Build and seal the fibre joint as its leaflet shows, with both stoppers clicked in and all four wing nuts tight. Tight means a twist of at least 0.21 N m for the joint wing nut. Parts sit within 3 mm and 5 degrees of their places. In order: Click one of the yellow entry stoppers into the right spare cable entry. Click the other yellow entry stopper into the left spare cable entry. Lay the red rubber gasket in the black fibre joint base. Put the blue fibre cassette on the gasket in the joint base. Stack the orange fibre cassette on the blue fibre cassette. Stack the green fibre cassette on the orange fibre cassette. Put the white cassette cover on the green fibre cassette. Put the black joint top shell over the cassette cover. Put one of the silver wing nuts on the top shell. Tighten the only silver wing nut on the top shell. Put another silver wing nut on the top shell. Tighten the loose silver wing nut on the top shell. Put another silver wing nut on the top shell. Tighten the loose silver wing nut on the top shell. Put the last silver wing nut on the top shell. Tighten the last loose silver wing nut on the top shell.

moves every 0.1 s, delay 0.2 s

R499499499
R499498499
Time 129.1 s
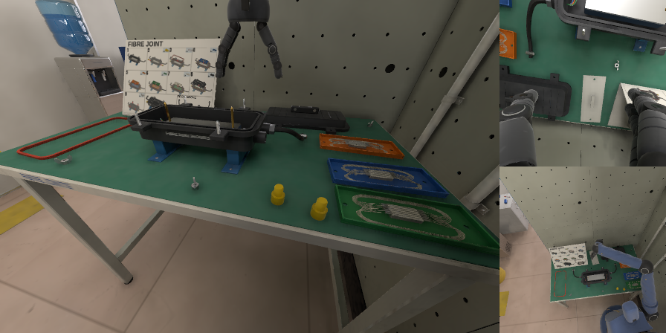C534 R502515399500600499401500514152t500408677i515590678m485590678e561441305

R499495499e499498502
R499492499e499494502
R499489499e499491502
R499486499e499488503
R498482499e499485503
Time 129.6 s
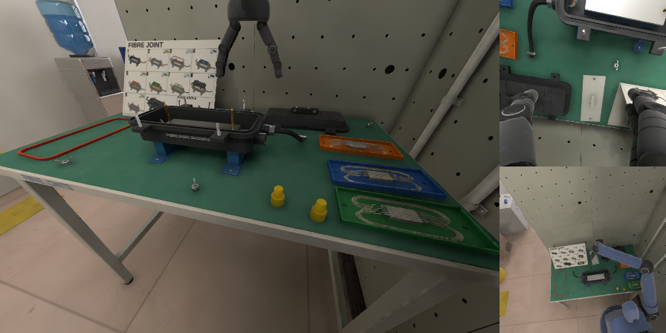C534 R502514399500600499401500514152t500408677i515590678m485590678e561441305

R498479499e499482503
R499477499e498480502
R499474499e496479501
R499473499e494479500
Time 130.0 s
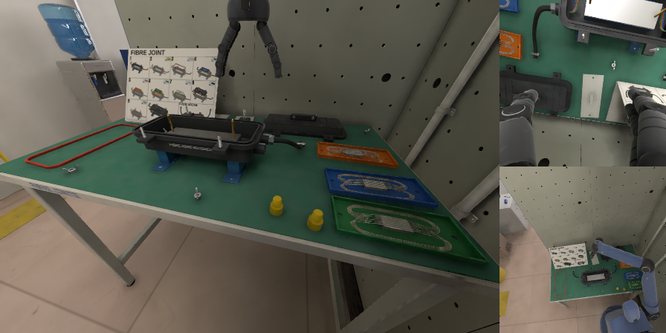C534 R502514399500600499401500514152t500408677i515590678m485590678e560440305

R499475499e495480500
R499478499e497480502
R499479499e499481503
R499479499e499481503
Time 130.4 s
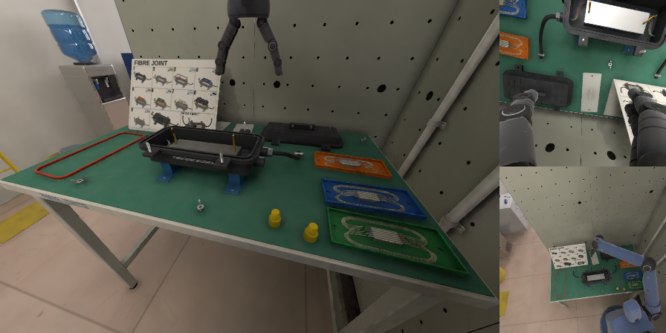C534 R502512399500600499401500514152t500408677i515590678m485590678e559440304

R499479499e498481502
R498479499e499481502
R498479499e499481503
R499479499e500481503
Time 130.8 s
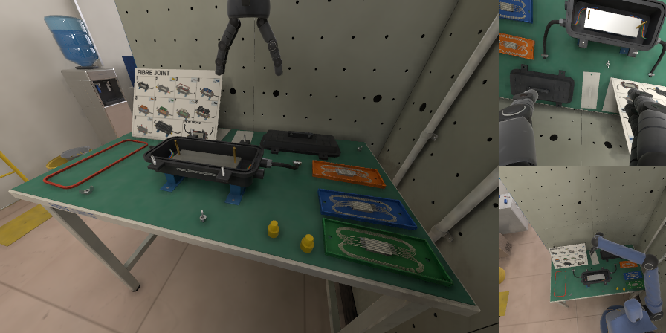C534 R502513399500600499401500514152t500408677i515590678m485590678e559440304

R499478499e498481502
R499478499e498481502
R499479499e499481503
R499479499e500481503
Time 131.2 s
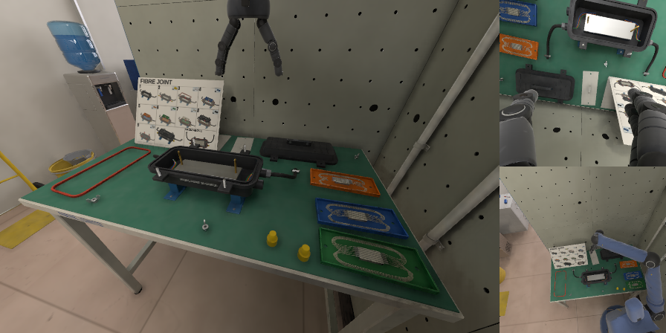C534 R502513399500600499401500514152t500408677i515590678m485590678e559440304

R499477499e498480502
R498478499e498481502
R498478499e499481503
R499479499e500481503
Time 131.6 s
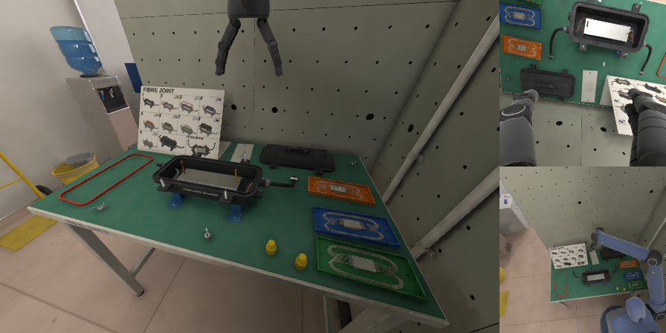C534 R502513399500600499401500514152t500408677i515590678m485590678e559440304

R499477499e498480502
R499477498e498480502
R498479498e499481503
R499478499e498481502
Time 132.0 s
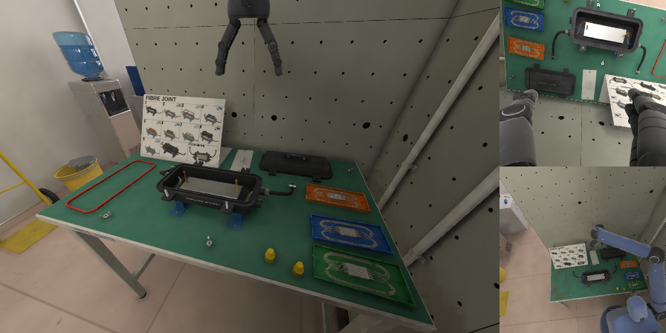C534 R502513399500600499401500514152t500408677i515590678m485590678e559440304

R499478500e497481502
R498479499e499481503
R498479498e499481503
R499479499e499481503
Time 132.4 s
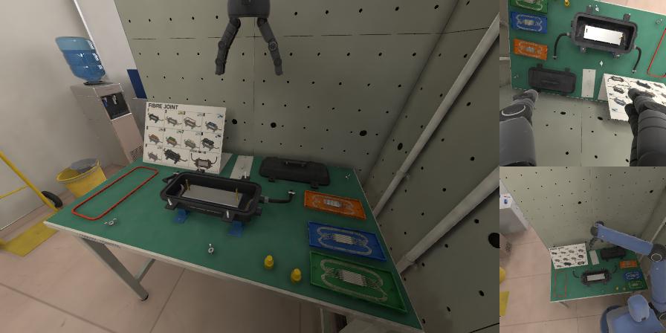C534 R502513399500600499401500514152t500408677i515590678m485590678e559440304

R499478499e499481503
R499478499e499481503
R498478499e499481502
R498478499e497480502
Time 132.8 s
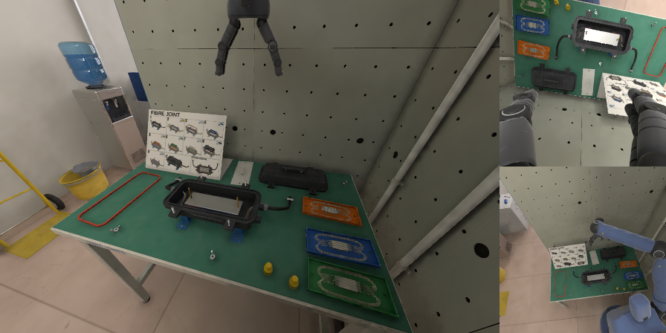C534 R502513399500600499401500514152t500408677i515590678m485590678e559440304

R499477498e497480502
R499478498e499481503
R499478499e499481503
R498479499e498481503
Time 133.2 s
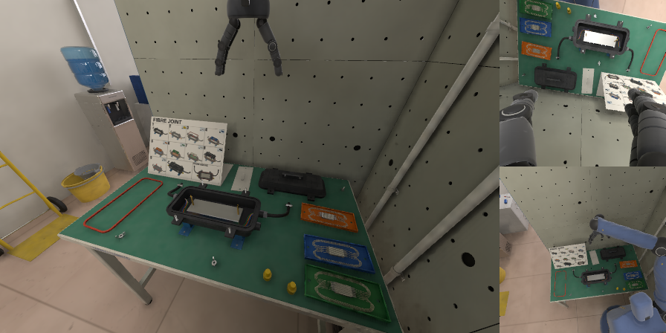C534 R502513399500600499401500514152t500408677i515590678m485590678e559440304

R498478499e498481503
R498478499e498481503
R499479499e500481503
R499482498e503482504
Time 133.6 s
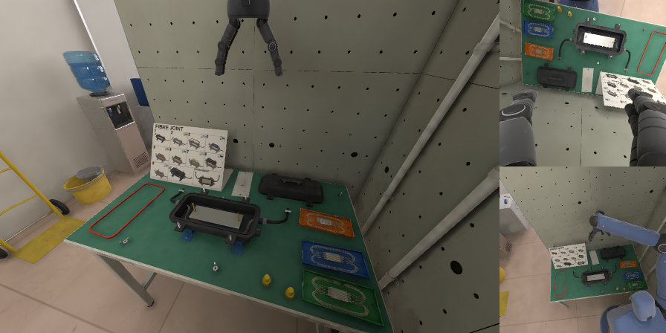C534 R502513399500600499401500514152t500408677i515590678m485590678e559440304

R499485498e504484505
R498489499e501489504
R498492499e499494503
hold
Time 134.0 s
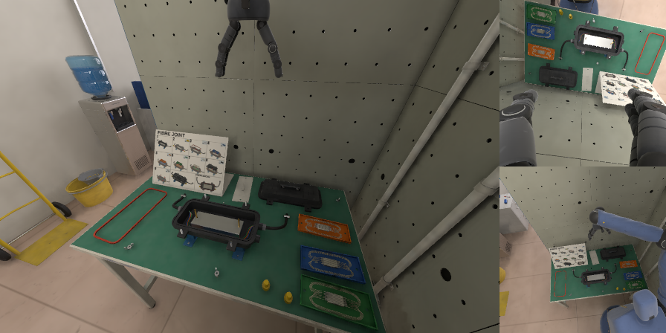C534 R502515399500600499401500514152t500408677i515590678m485590678e561441304

hold
hold
hold
hold
R498497499
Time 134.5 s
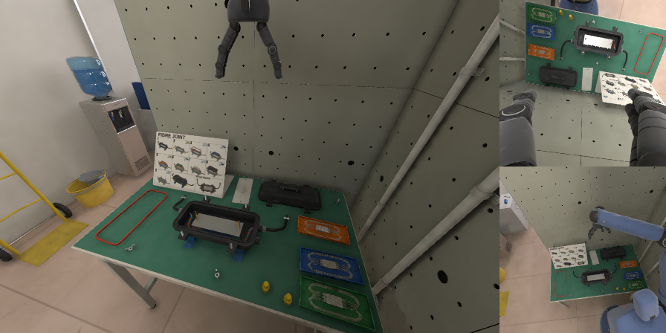C534 R502515399500600499401500514152t500408677i515590678m485590678e561441304

R498495499e497498502
R498492499e498494503
R499488498e499490503
R499484498e499487503
R499480499e498483503
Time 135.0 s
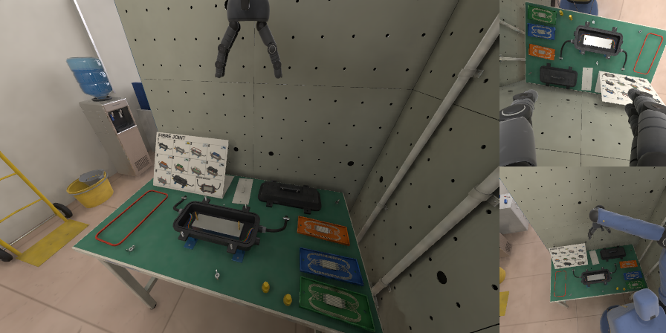C534 R502514399500600499401500514152t500408677i515590678m485590678e561441304

R498477499e496481502
R498473499e493479500
R498472499e493479500
R498476498e496480502
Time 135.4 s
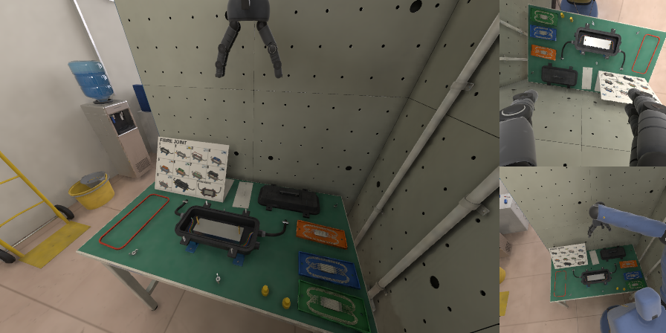C534 R502513399499600499401500514152t500408677i515590678m485590678e559441304

R499480498e498482504
R499480499e498482503
R499478499e497481502
R498478498e498481503
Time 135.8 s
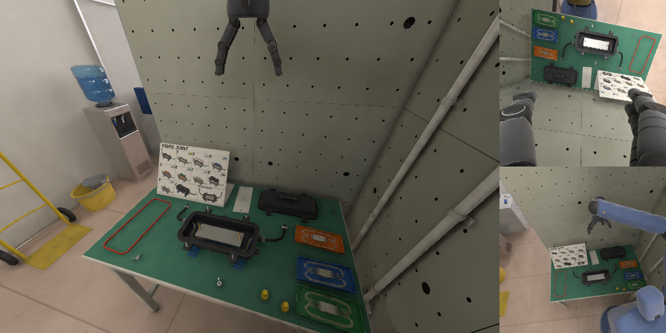C534 R502513399500600499401500514152t500408677i515590678m485590678e559440303

R498478498e498481503
R498479499e498481503
R498478499e497481503
R498478499e498481503
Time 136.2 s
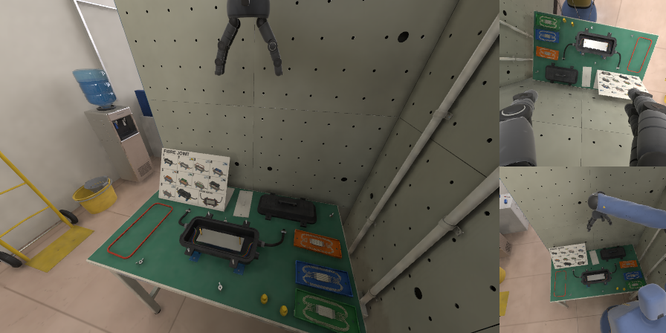C534 R502513399500600499401500514152t500408677i515590678m485590678e559440303

R499477499e498480503
R499478498e499480503
R498478498e498481503
R498479498e498481503
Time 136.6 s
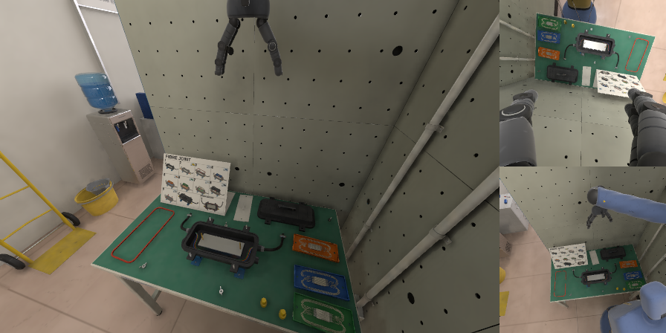C534 R502513399500600499401500514152t500408677i515590678m485590678e559440303

R498478499e497481503
R498479499e498481503
R498478499e498481503
R499478498e498481503
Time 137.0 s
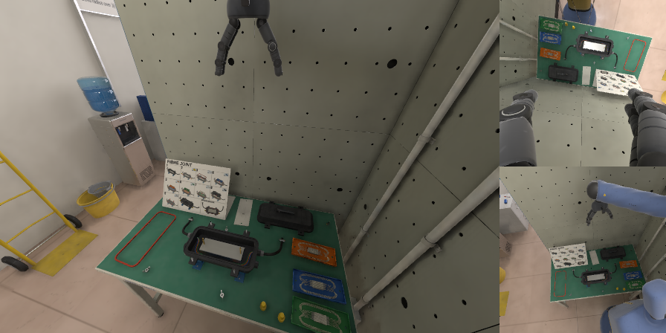C534 R502513399500600499401500514152t500408677i515590678m485590678e559440303

R499478498e498482503
R498479498e498482503
R498478499e497481503
R498477499e496480503
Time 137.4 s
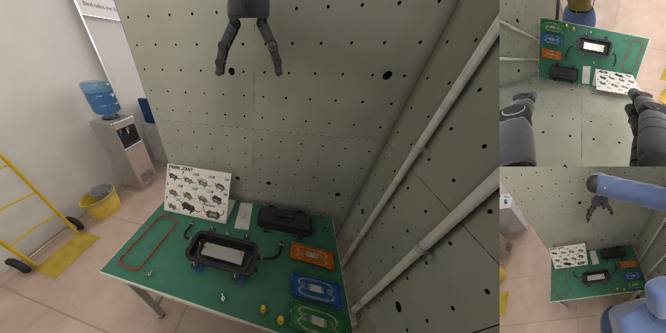C534 R502513399500600499401500514152t500408677i515590678m485590678e559441303

R498477498e497480503
R498479498e499481503
R498480498e499481503
R498481499e500482504
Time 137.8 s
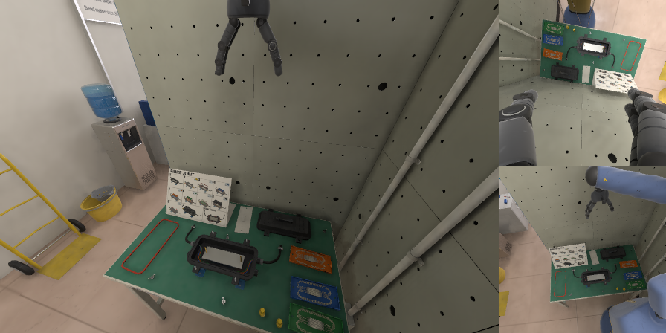C534 R502513398500600499401500514152t500408677i515590678m485590678e559440303

R498483499e503483506
R499488499e502488505
R499493498e499495504
R498496498e497500502
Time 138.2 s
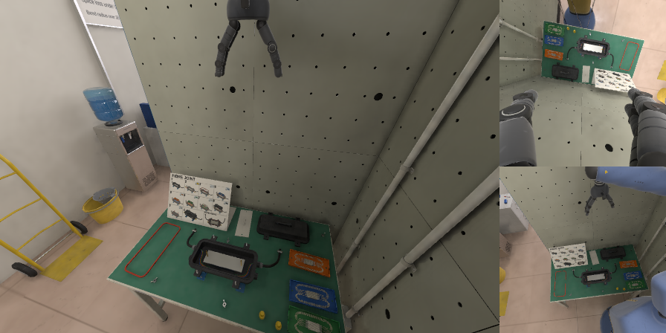C534 R502515399500600499401500514152t500408677i515590678m485590678e561441304

hold
hold
hold
B500501500
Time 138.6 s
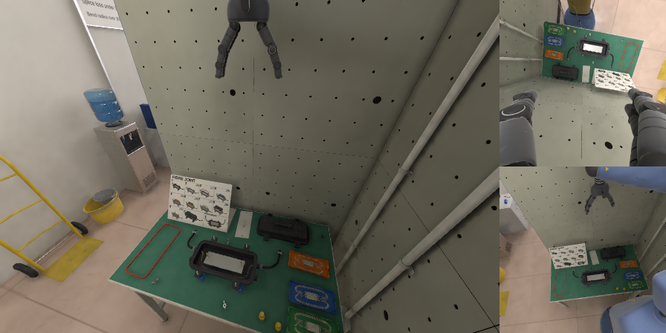C534 R502515399500600499401500514152t500408677i515590678m485590678e561441304

B500505499
B500512498
B500519498
B501526497
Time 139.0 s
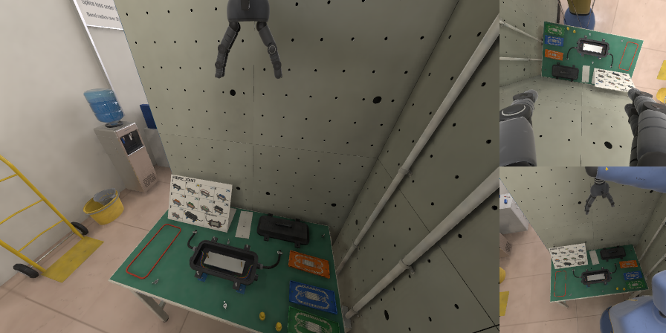C534 R501514399499600499401499514152t500408677i515590678m485590678e559441304

B501534496
B501541495
B501547494
B501552493
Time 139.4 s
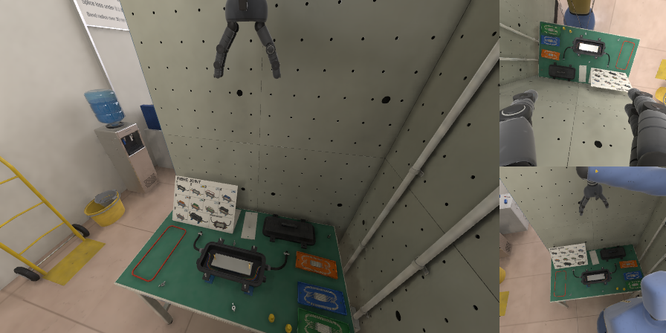C534 R501515399500600499401500514152t500408677i515590678m485590678e561441304

B501558492
B502562492
B502565492
B502568492
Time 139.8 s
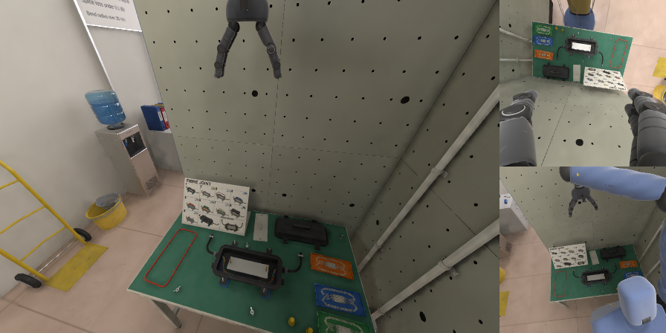C534 R501514399499600499401500514152t500408677i515590678m485590678e559441304

B502570491
B502571491
B501571491
B501570491
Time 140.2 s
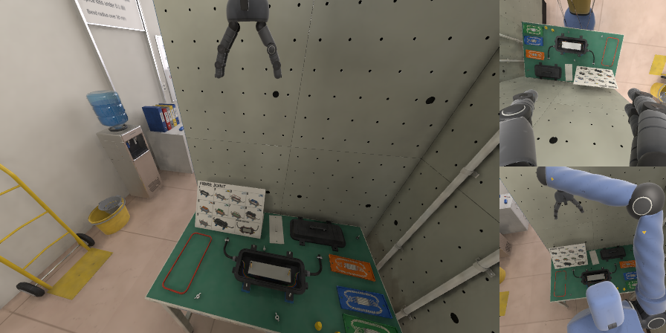C534 R501514399500600499401500514152t500408677i515590678m485590678e560441304

B502569492
B502567492
B502563492
B501559492
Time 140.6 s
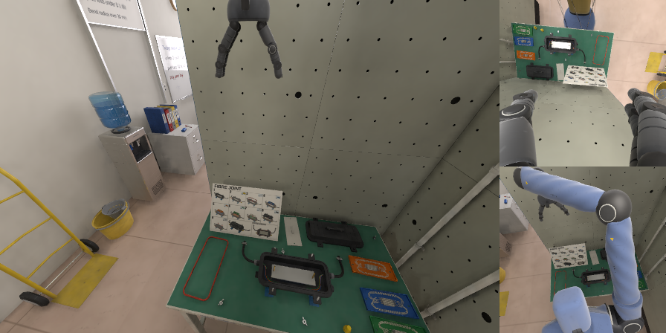C534 R502514399500600499401500514152t500408677i515590678m485590678e561441304

B501555493
B501549494
B501543495
B501537496
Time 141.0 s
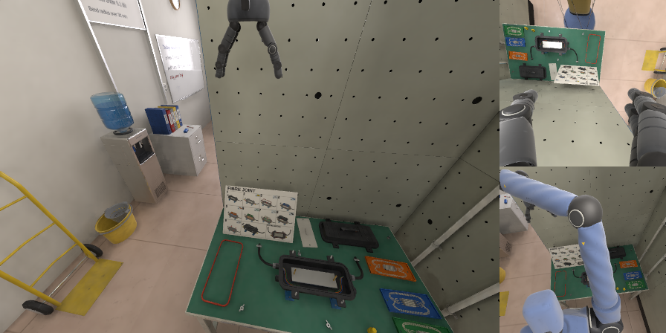C534 R502514398500600499401500514152t500408677i515590678m485590678e564441303

B501530496
B501523497
B500515498
B500507499
